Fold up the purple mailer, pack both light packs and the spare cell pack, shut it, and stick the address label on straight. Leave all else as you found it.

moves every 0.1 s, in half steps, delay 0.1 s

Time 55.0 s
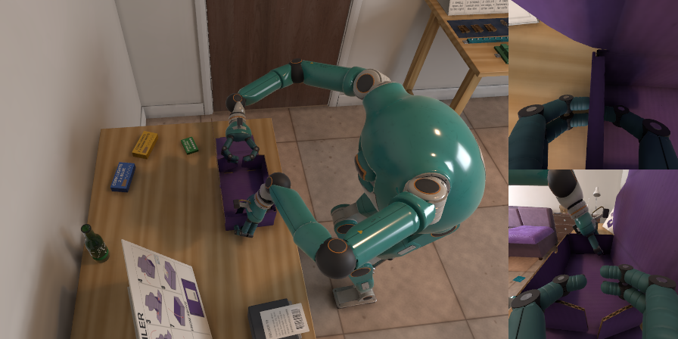C552 R494775470510525404401490487016t500483629i512516630m488517630e546759572 L492792417450586489485504599005t500512628i512490629m488490628e549721358

L503534497t500500501i500499500m500499500
L503534497t500501500i500498500m500497500
L503532497t500502500i500497500m500497500
L501524497i500498500
L501514496495500504500
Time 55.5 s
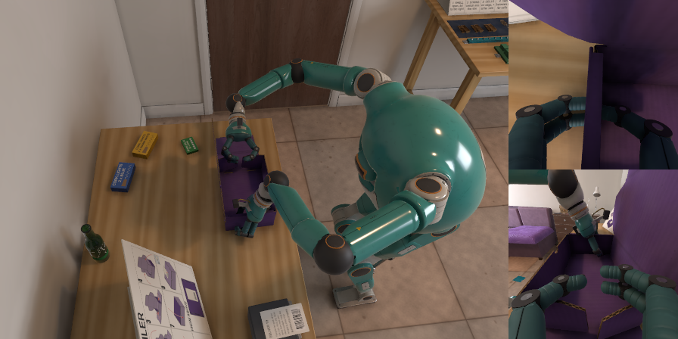C552 R494776470510525404401490487016t500483629i512516630m488517630e546759572 L492793417453587488485505599009t500514628i512488629m488488628e549722359

L499506496
L497500499495500510500
L496496499497500516500
L496496499497500518500t500499499
L496506499497500516500
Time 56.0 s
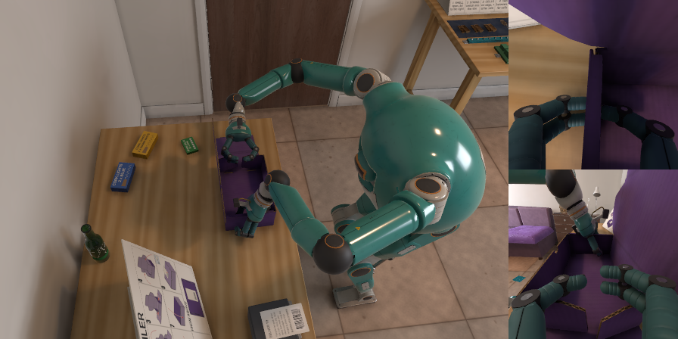C552 R494776470510525404401490487016t500483629i512516630m488516630e546759572 L492792416449585486484507599012t500515629i512487629m488487629e549721359

L496516499497502511500
L500526500498502507500t500499499
L501532497
L501536497
Lt500504500i500496500m500496500
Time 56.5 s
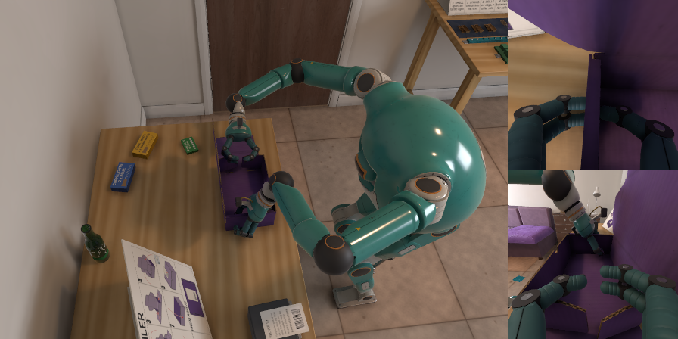C552 R494776470510525404401490487016t500484629i512516630m488516630e546759572 L491792417445582486485506599011t500515627i512487629m488487629e549722358

L499528496t500512503i500488501m500488501
L499520496m500488502
L501506497497498503500i500491501
L502490499499498498500
L503476503501500496500t500502500
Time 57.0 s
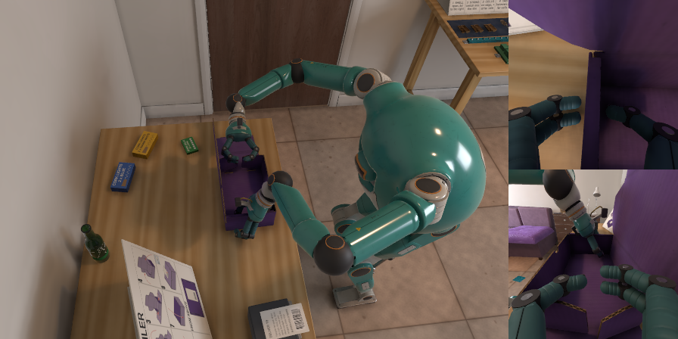C552 R494776470510525404401490487016t500484629i512516630m488516630e546759572 L491792417447584486485506599033t500526630i512476630m488476630e549722358

L504466505500500494500t500501499
L501466504m500499500
L498472501499500498500e501478504
L498484501
hold
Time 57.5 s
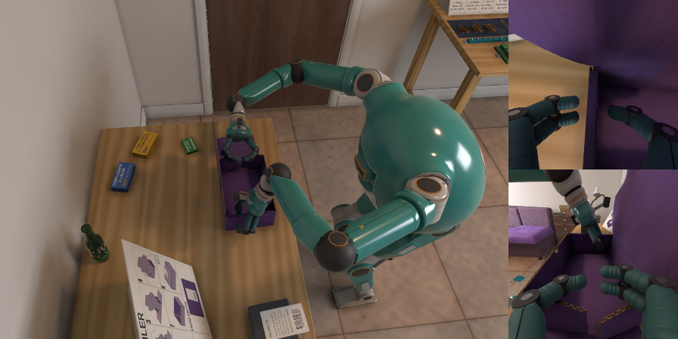C552 R494776470510525404401490487016t500484629i512516630m488516630e546759572 L492784417452586486485507599036t500527629i512475630m488474630e549716359

hold
L500502500
R502512499 L500496500
R503510495 L500460500
R503508491 L501426502t500496500i500503500m500504500
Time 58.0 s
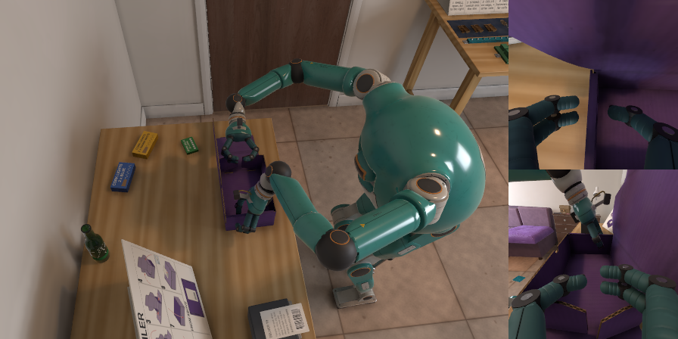C552 R494776469510525404401490487016t500483629i512516630m488516630e546759572 L492780417451586486485507599036t500527629i512475630m488474630e550715359

R504500492 L507422515502498493500t500496499i500502499m500502499
R503488495i500501500m500501500 L512440530505498484500t500497500i500502500m500503500
R501464502t500495501i500504501m500504501 L522470554510500472500t500497499i500502499m500502499
R501448510501502497500t500490502i500510501m500510501 L530496574513500462500t500493497i500506498m500506498e470494556
R502470525516508484500t500487501i500513500m500513500 L532518574513498462500t500501500i500501500m500501500
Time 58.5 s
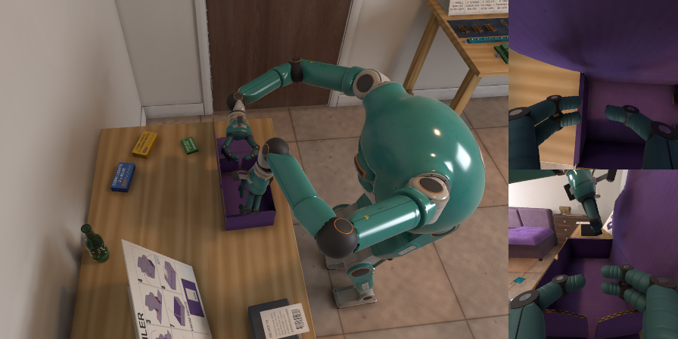C552 R494770469510524404401491487021t500481629i512518631m488518631e546758572 L496768426466593491485504599028t500523629i512477629m488477630e549709363

R502502537531516471500t500489501m500511500 L526534561509498470500t500497499i500504500m500504499
R503518543537520465500 L517556541508500479500t500503502i500498502m500498502
R503520543539520464500 L510572524505500488500
R503520541539520464500t500499500e504436513 L503586510
R501518542537520465500t500500499e497442503 L499590503
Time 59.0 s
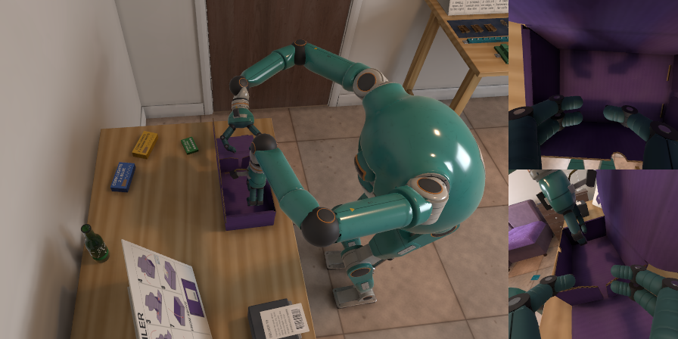C552 R495772479506550413402520505045t500468631i512530631m488530631e547743578 L502781439486599497484501599027t500522629i512479630m488479631e542715373

R501518542538522467500 L499574498
R502520544538526469500 L499550498
R503520543535528472500 L500528500
R503520541534530474500 L500518500
R501522542534534476500 L500516500
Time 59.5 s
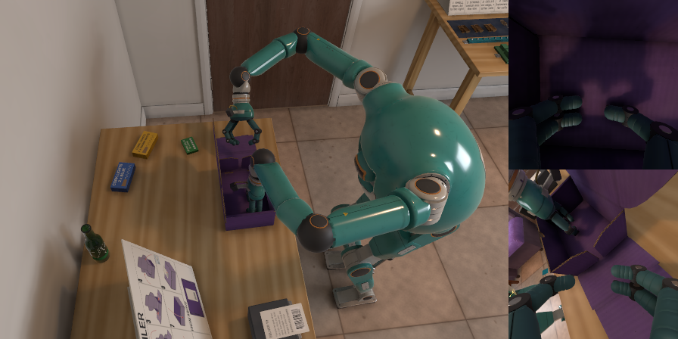C552 R495778492505576435418540541045t500468630i512530631m488530631e548729579 L502795438486599497484500599028t500523629i512478630m488478629e541723374

R501522542535536478500 Lt500501501
R503522541534538483500 Lm500500503
R502520539533540485500 Lt500501502m500500504
R501520542534542489500
R501520542535544491500 Lm500500505
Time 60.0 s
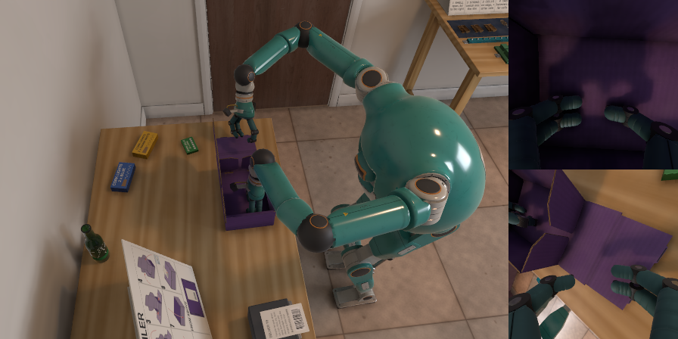C552 R496783503500591459443534575045t500468630i512530631m488530631e548724580 L502795438486599497484500599028t500523628i512478630m488478628e541724374

R500522540535544491500 Lt500501502
R500524540535544491500 Lm500499505
R500530534531540492500 Lt500501502m500499505
R499538530525532494500
R499540515516518497500e488502489 Lt500501502m500498505
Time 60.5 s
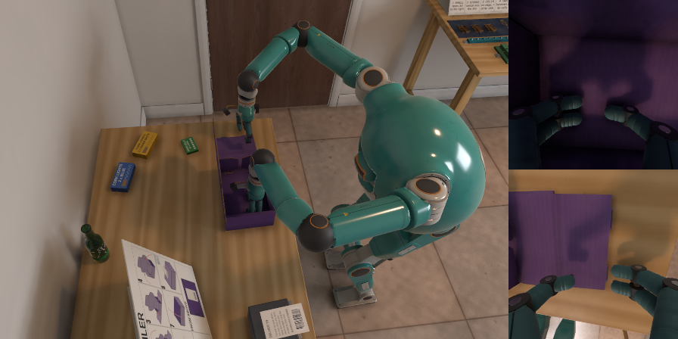C552 R497792515497600491481508598045t500468630i512530631m488530631e546723577 L502795438486599497484500599028t500523629i512478630m488478629e541723374

R499536503e491508492 Lm500498506
R499522496500502500500e497508499
Re501506502 Lt500502502
hold
hold
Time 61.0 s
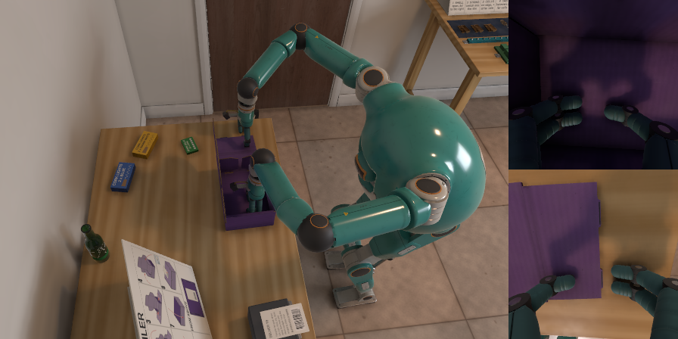C552 R497796516497600494485506599045t500468629i512530630m488530630e545723576 L502795438486599497484500599028t500523630i512478630m488479630e541723374

R499506485 L501524502
R502504474 L501532502m500497505
R502504474m500500502 L500532500m500497506
R499502484496498499500
R499496492477498495500 Lm500497507
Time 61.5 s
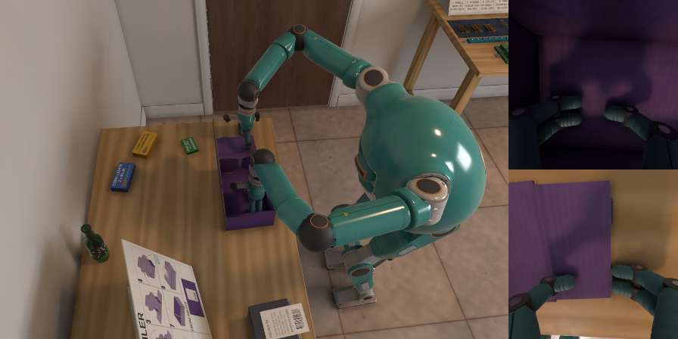C552 R497796512497600494485505599046t500468629i512532631m488532630e543724574 L502795438486599497485500599028t500522629i512478630m488478629e541724374

R499488496460498492500
R498482501449498491500i500497500 Lt500503502
R496478501443500491500m500496500 Lm500497508
R496474501445500493500i500495499m500495500
R497474499449500493500m500494499 Lt500503503m500496508
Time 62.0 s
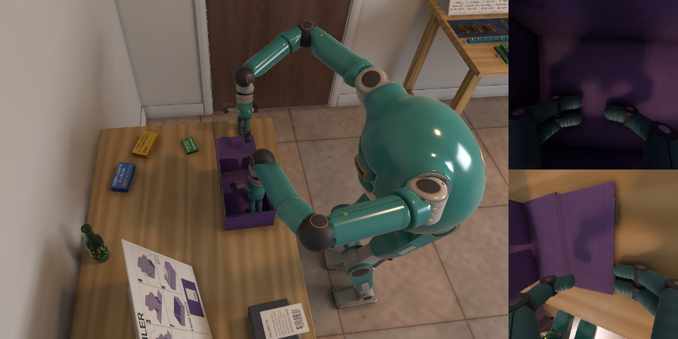C552 R497791512504590457486543589049t500468630i512534632m488534632e551725582 L502795438486599497484501599028t500523629i512478630m488478629e541724374

R496474495456500493500i500494499m500493499e519504515
R497474490465498495500i500493498m500493498 Lm500496509
R499474485476498497500m500492498
R500476479487500500500m500492499 Lt500504503m500496509
R501476472500500500500i500495500 Lm500495509
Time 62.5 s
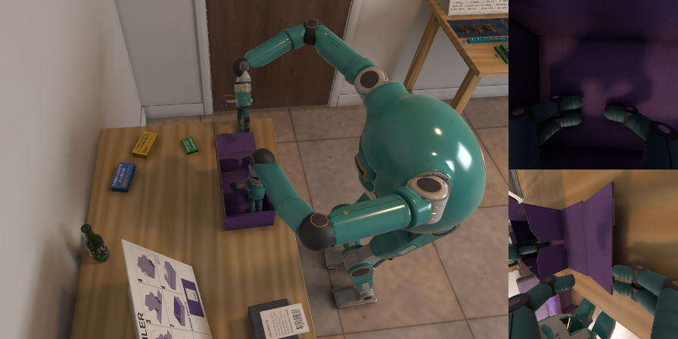C552 R497784513507574433488567573046t500468630i512530630m488531630e556726586 L502795438486599497484501599028t500523629i512478630m488478629e541723374

R503476463509500501500i500496500
R503478459513498502500
R503486463516498503500i500499501m500497502
R499506496511500501500i500501502m500499503 Lm500494509
R493524530504500501500i500503503 Lt500504503
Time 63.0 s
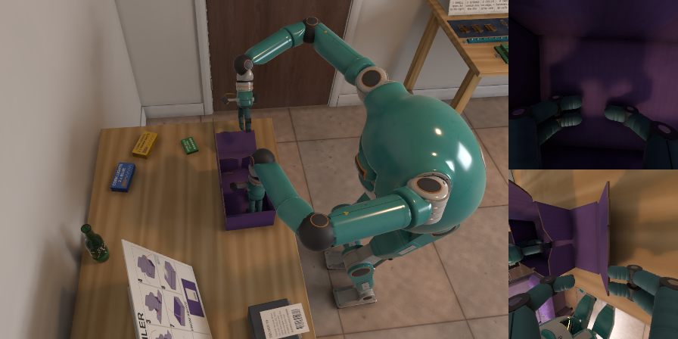C552 R498778507506581442487558580040t500468630i512525628m488526628e554723584 L502795438486599497484501599028t500523629i512478630m488478629e541723374

R489540544502500499500i500504503m500501504
R490548541503500501500i500504501m500502502 Lm500493510
R492544521m500503500
R496534499i500502499m500503499
R501518472496500499500 Lm500492510
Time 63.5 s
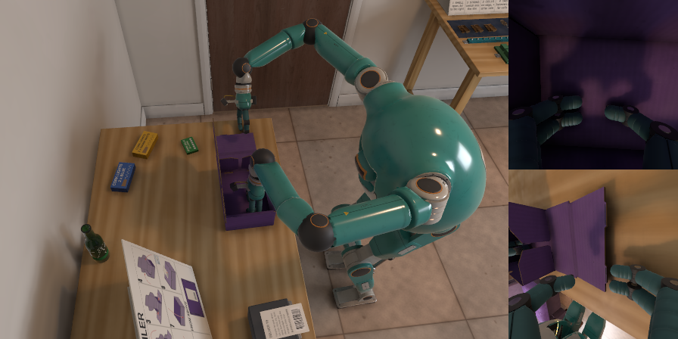C552 R497789515505583444486556582044t500468630i512530631m488529631e556725585 L502795438486599497484501599028t500523630i512478630m488479630e541723374

R504500454493500498500t500502500i500499499m500499499
R505476456t500505499i500497499m500496499 Lm500491510
R502460466t500506499i500495499m500494499
R498476482499504504500t500505499m500495499
R498502492497508509500t500504499i500496499m500496499 Lm500490510
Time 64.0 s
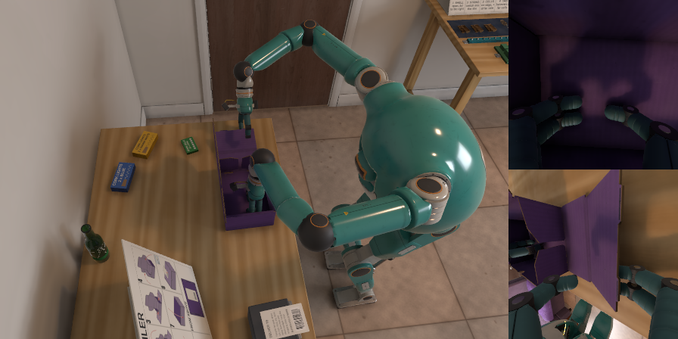C552 R498783506504581442487558580036t500473629i512527630m488526630e554725584 L502795438486599497484501599028t500523630i512478630m488479630e541723374

R499514496497510511500t500504499i500496499m500496499
R497512499498510513500m500496499
R496508501498508513500t500504499i500496500m500496499 Lm500490510
R496506506497508511500t500504499i500496500m500496499 Lm500489510
R496506508t500504499i500495499m500496499
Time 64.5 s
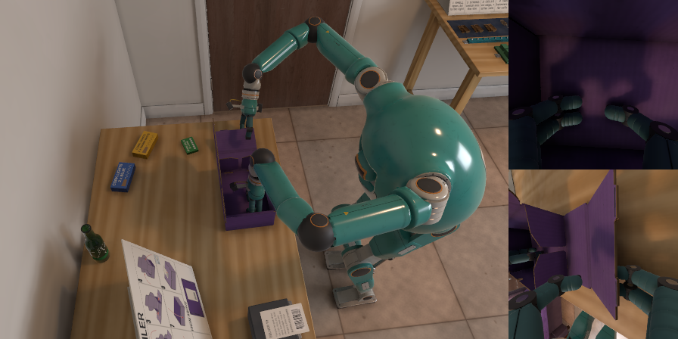C552 R498786506490579440487559580026t500479627i512523629m488522629e559723588 L502795438486599497484501599028t500523630i512478630m488478630e541723374

R496506506t500504499i500495499m500495499
R496506506t500505499i500495499m500495499
R496506506t500505499i500495499m500495499 Lm500489510
R496502506t500505499i500495499m500495499
R497496503t500505499i500494499m500495499 Lm500488510
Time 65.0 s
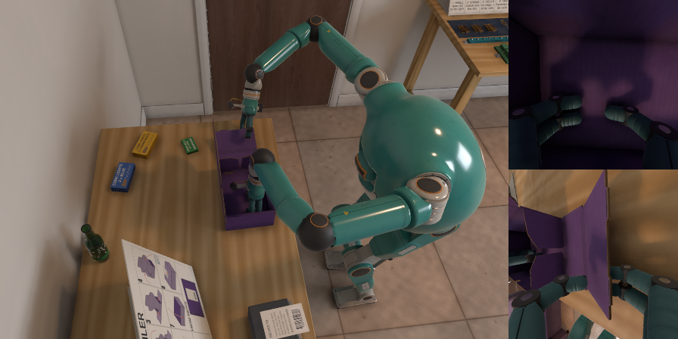C552 R498786507489579440487559580015t500485626i512517629m488516628e560723588 L502795438486599497484501599028t500523630i512478630m488478630e541723374

R496492501t500505499i500494499m500494499
R497488497t500505499i500494499m500494499
R499470485t500506498i500494498m500494499e499484496
R502450474t500506498i500494498m500494498 Lt500503502
R505442463504500501500t500506498i500494498m500494498
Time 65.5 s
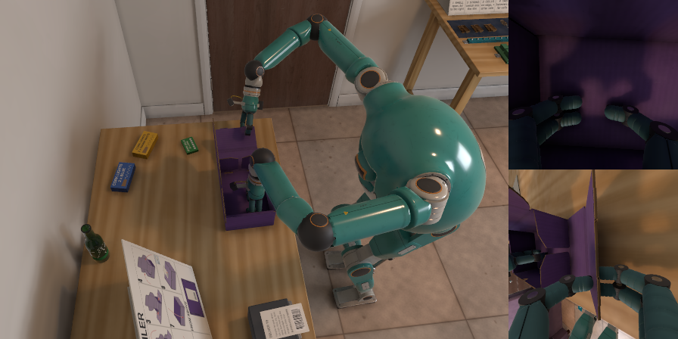C552 R498779504489579440487559580000t500492625i512510627m488509627e560720588 L502795439486599497484501599028t500523630i512478630m488478630e541723374

R507446456511500501500t500507497i500494498m500493498
R508454447530500503500t500507496i500493498m500492497
R508462441551500507500t500509495i500492497m500490496 Lm500488510
R509468432562500509500
R509476430562502509500t500510494i500491496m500489495e405464388
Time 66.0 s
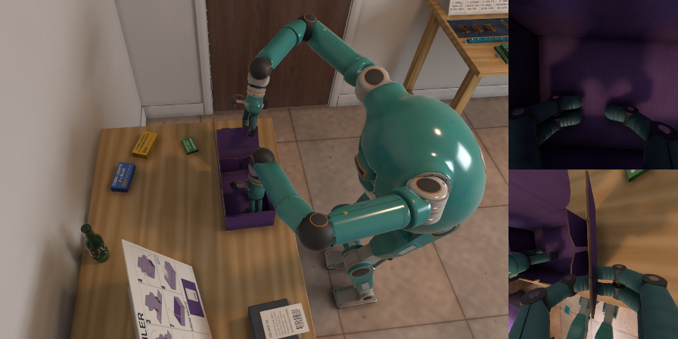C552 R500767491484594469484529594000t500493627i512509628m488509629e545716575 L502795439486599497484501599029t500523630i512478630m488477630e541723374

R509486425549502507500
R509496432529500505500t500508495i500493497m500491496
R503504465t500503498i500498499m500497499
R497510505493500498500t500499500i500501500m500501500
R492514540470500493500t500498500i500502500m500502500 Lt500503501
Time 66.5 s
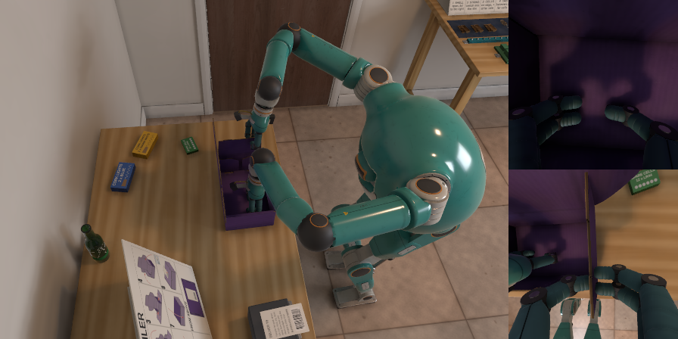C552 R502763479480598492484505599000t500492627i512509629m488509629e533711556 L502795439486599497484501599029t500523630i512478630m488477630e541723374

R490518560450500489500t500497500i500504500m500503500
R489520569442500489500t500496500i500505500m500504500 L501526497
R486518566444500491500t500488501i500511501m500512501 L501520497
R485512564453498492500t500489502m500510501 L501520497t500501501
R486504561467500496500t500491502i500507501 L501520497t500499500m500489509
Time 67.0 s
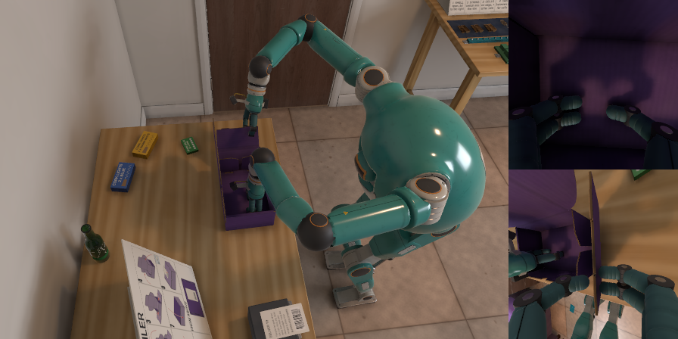C552 R499767496488584447486552585020t500482628i512519630m488519630e555718584 L502794439486599497484501599031t500526631i512478630m488477631e541723374

R487488557492500501500 Lt500498499
R489472550513500502500 Lt500498499m500489508
R492458540522500503500t500499500 Lt500498499
R492460532523498505500
R481496533523486513500 Lm500490507
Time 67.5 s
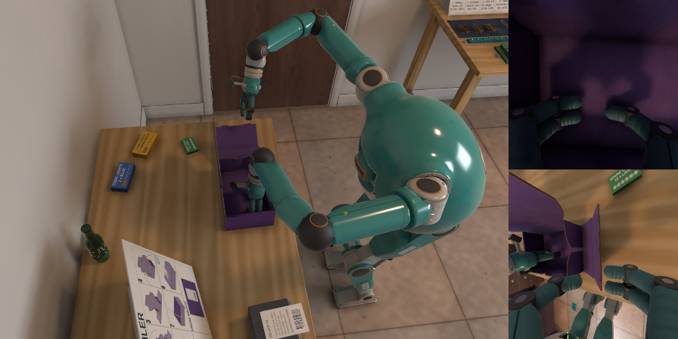C552 R497760508486586451485547587027t500477629i512521630m488522630e560715587 L502794439486599497484501599029t500524630i512478630m488477632e541723374

R471538535524472524500
R466558536526466529500e501506502 L501522497502500499500
R466558536525466532500e506504504 Lm500490507
R466558536525466532500
R466560538526466534500
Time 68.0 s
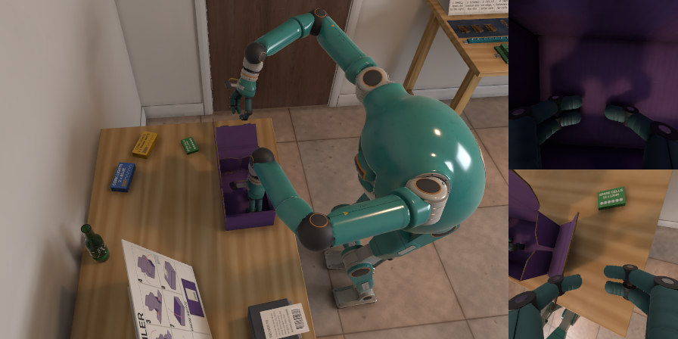C552 R490770518475591466453519586027t500477629i512521630m488522630e560716587 L502794439487599497484501599029t500523629i512478630m488477631e541723374

R466560538526466534500
R469558533524468530500 Lm500491506
R480560517516480518500
R492554496
R498534492
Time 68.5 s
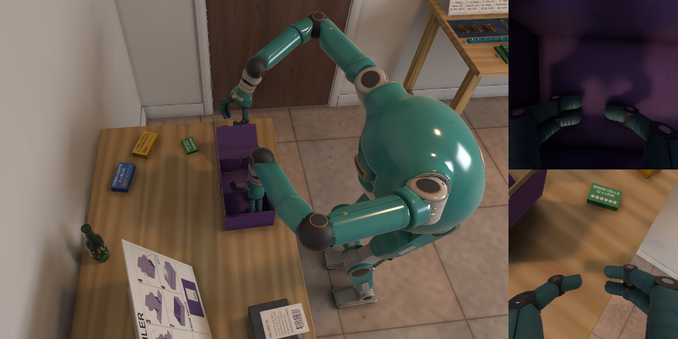C552 R483786526461589475431490572027t500477629i512521630m488522630e561720588 L502795439487599497484501599029t500523629i512478630m488477631e541723374

hold
Lm500492507
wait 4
R497502499
hold
hold
Lm500493507
hold
R501498489498500501500
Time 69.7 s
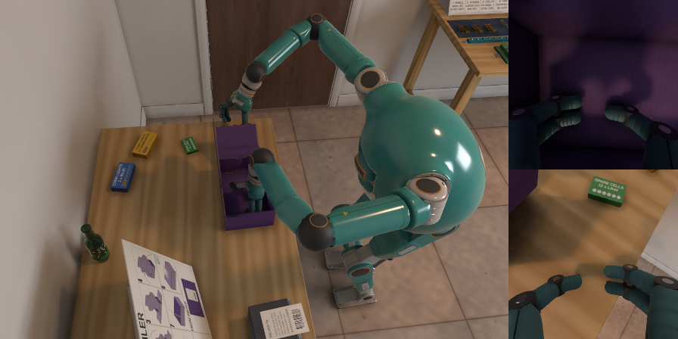C552 R483788525461589476432490573027t500477629i512521630m488522630e560721588 L502795439487599497484501599029t500523629i512478630m488477630e541723374

R505492469496500499500
R509482457491500499500
R508472460487500498500
R507466458479502492500
R509468444468504485500
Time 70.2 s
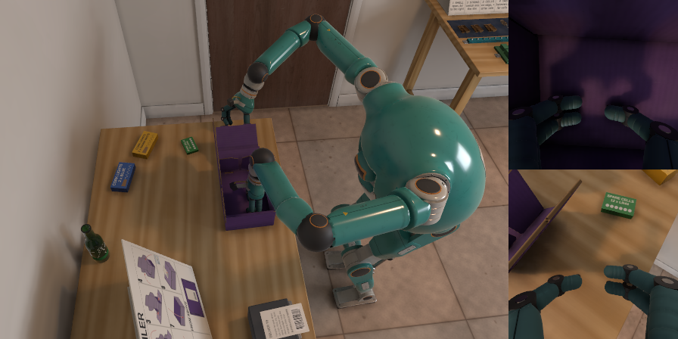C552 R485783517462587468432497573027t500477629i512521630m488522630e559721587 L502795439487599497484501599028t500523629i512478630m488477630e541723374

R511470431461506483500e489498491
R512466427458508482500
R509462432461510483500
R506466439465510482500
R503472444469510481500
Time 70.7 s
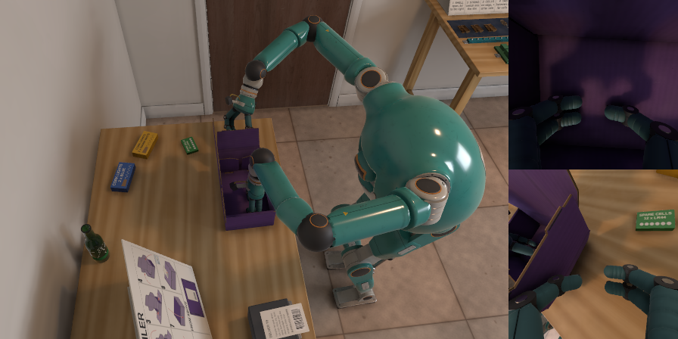C552 R488774498472576442440533573027t500477629i512521630m488522630e556721585 L502795439487599497484501599028t500523629i512478630m488477630e541723374

R500480449470510480500
R498490450475510481500
R497504451481512481500t500499501
R495518451488516483500
R492530456493520483500
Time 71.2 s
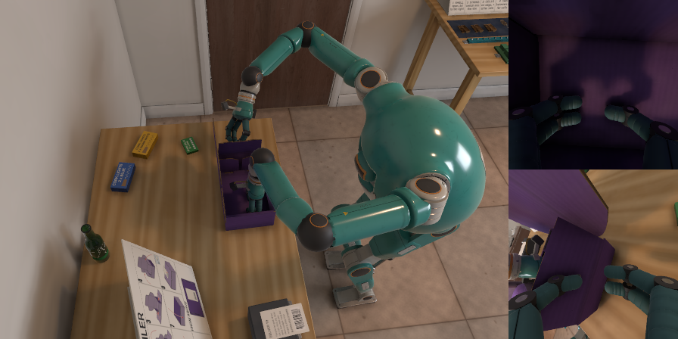C552 R488771482477566428459560568028t500477630i512521630m488522630e550726581 L502795439487599497484501599028t500523629i512478630m488477630e541723374

R493538460502522487500
R493544466517522493500
R493544473528522497500t500498500i500502500m500501500e462482460
R491550480538522500500
R489548485544520507500t500496503i500503500m500502500 Lm500493507
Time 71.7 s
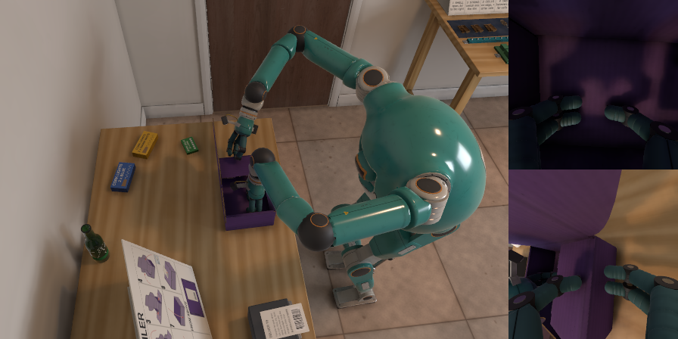C552 R487779475469575441475553581029t500476628i512522630m488522630e543725574 L502795439486599497484501599028t500523629i512478630m488477630e541723374

R489538491549518514500t500498502
R489532497550516517500t500499501i500502500m500502500
R489528497550512517500
R491526499547508514500e462510428
R495528497541504510500
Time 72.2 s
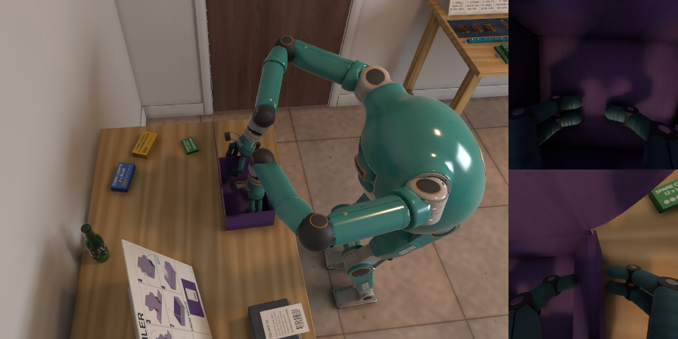C552 R485789473452587486484507598037t500471630i512525630m488525630e529725553 L502795439487599497484501599028t500523629i512478630m488478630e541723374

R497526499533500506500t500503500
R498520501527500504500
R499512503518500503500t500504499i500499500m500499500 Lm500492508
R497506503t500508497i500496499m500496499
R497504505t500512494i500492497m500492497
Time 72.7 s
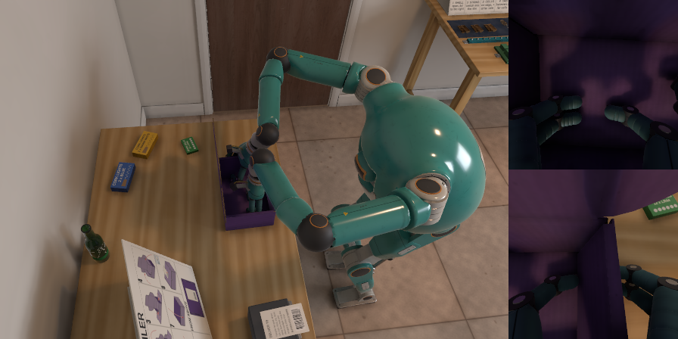C552 R484792473449586504484486598035t500473630i512525630m488525630e525726543 L502795439487599497484501599028t500523629i512478630m488478630e541723374

R496504508t500518491i500488495m500488495
R495504510497500499500t500515492i500491496m500491496
R495502510496500499500t500517491i500489495m500490496 Lm500490508
R497500509489500499500t500513493m500493497
R498500507484500497500t500514494i500489497m500491498 Lm500490508
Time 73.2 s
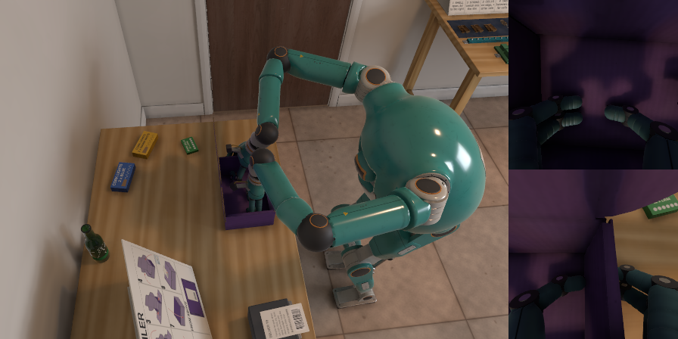C552 R484793474449586502484488598015t500483626i512516627m488515627e525726545 L502795439487599497484500599028t500523629i512478630m488479630e541723374

R498500507482500495500t500513495i500489498m500491498 Lm500489508
R497502509480500496500t500513494i500489497m500490497
R496504508480498498500t500513493i500488496m500488496
R497504503479498499500t500513493i500489495m500488495
R497504503480500498500 Lm500489508
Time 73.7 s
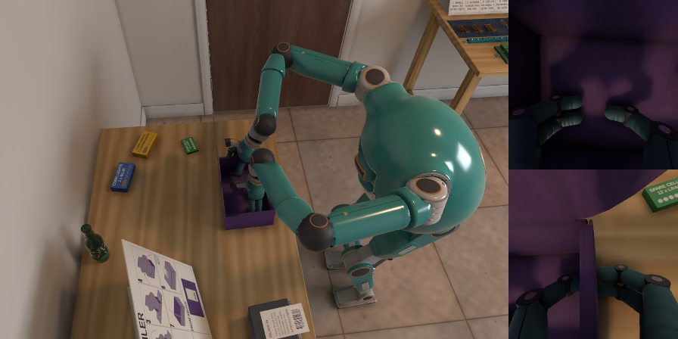C552 R484793475452586487484506599005t500489627i512510627m488511627e529728554 L502795439487599498484500599028t500523629i512478630m488479630e541723374

R497504503485500499500t500514492i500489496m500488495 Lm500488508
R496506501489500499500t500515491
R496506501t500515490i500490495
hold
hold
